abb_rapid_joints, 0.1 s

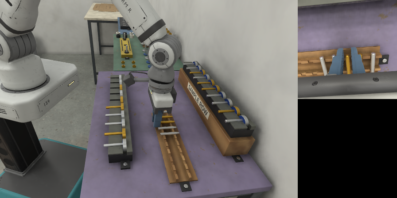R joints 7 34 102 0 44 -30, 594 -65 26, -1 0 -100, -40 92 0, 14. Torso joints 433. Camera 653 -493 404, -17 81 -57, 97 25 7
MoveAbsJ [6.9,34.4,102.2,0.1,43.8,-30.3], vmax, fine, tool0;
g_MoveTo 13.8;
Set_torso [432.9];

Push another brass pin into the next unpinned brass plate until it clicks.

MoveAbsJ [7.0,34.3,102.2,0.0,43.9,-29.9], vmax, fine, tool0;
g_MoveTo 0.0;
